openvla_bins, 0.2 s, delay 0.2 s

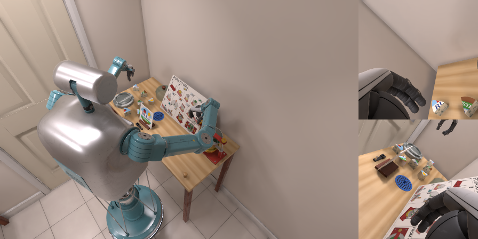R 106 -5 1336, -1 66 75, -65 -57 50, 47, tips 21 13 125, 24 75 125, 7 75 125. L -369 -320 1528, -3 65 76, -9 76 -65, 41, tips 15 -19 125, 24 -75 125, 7 -75 126. Base. Camera 1211, 0 -66 -75

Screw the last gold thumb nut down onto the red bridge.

143 130 126 128 128 128 100 126 129 128 128 128 128 128 128 128 128 128 128 128 128 128 109 128 128 128 128 128 128 128 128 128 128 128 128
